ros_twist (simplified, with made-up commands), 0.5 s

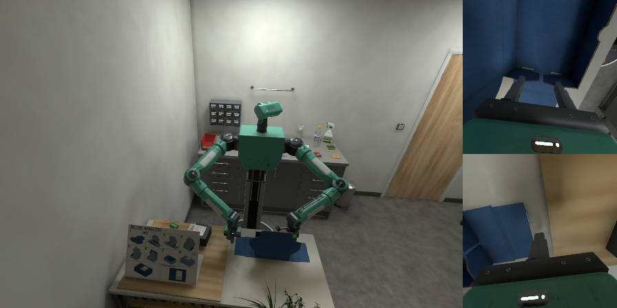R 557 -152 916, 0 0 -100, -1 -100 0, 0. L 560 215 953, 2 0 -100, -100 -1 -2, 64. Base. Camera 1514 -89 2122, -87 -8 -49, -10 99 2

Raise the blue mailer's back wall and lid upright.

right_twist: {linear: {x: 0.001, y: 0.006, z: -0.026}, angular: {x: 0.00, y: 0.00, z: 0.02}}
right_gripper: {position: 0.000}
left_twist: {linear: {x: -0.001, y: 0.001, z: -0.004}, angular: {x: 0.02, y: 0.01, z: 0.00}}
left_gripper: {position: 0.070}
cmd_vel: {linear: {x: 0.000, y: 0.000}, angular: {z: 0.000}}
